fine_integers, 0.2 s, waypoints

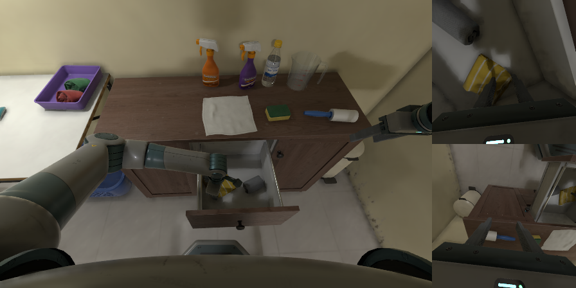R 486 -488 940, 36 6 -93, -2 100 6, 70. L 425 -4 606, 0 0 -100, -95 30 0, 46. Base. Head 0 56. Camera 125 -3 1443, 56 0 -83, 0 -100 0
48602,-48823,94007,-89,27706,908,6988,42512,-426,60625,-18537,25340,-20,4630,0,0,0,4,9774

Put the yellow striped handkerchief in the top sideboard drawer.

48604,-48809,94017,-90,27711,893,6988,42382,-490,61542,-18428,25422,2,7230,-6,14,1,29,9746
